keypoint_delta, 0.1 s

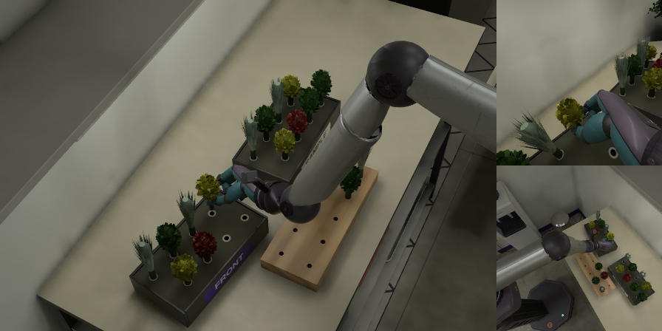R -143 1138 828, -80 60 -5, -6 0 100, 1, tips 15 36 125, 16 60 126, 6 44 66, -10 41 58, -21 38 53. Base. Camera 1257, -5 78 62, 100 6 0

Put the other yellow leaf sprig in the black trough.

R500512500499500504500500495t501509497i501491498m500500500r500500500l501500500
